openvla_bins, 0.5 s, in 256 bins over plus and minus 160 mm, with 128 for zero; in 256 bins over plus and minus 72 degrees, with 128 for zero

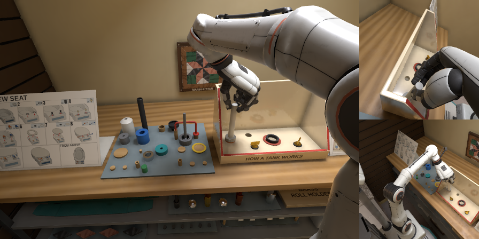R 200 -53 670, -2 70 72, 100 6 -3, 12, tips 21 52 176, 33 82 178, 9 88 178, -14 61 80, -31 59 72. Base. Camera 531, -5 -84 -54

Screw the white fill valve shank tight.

128 129 127 127 122 126 0 127 119 131 129 133 130 128 134 130 128 128 128 127 128 128 128 128 128
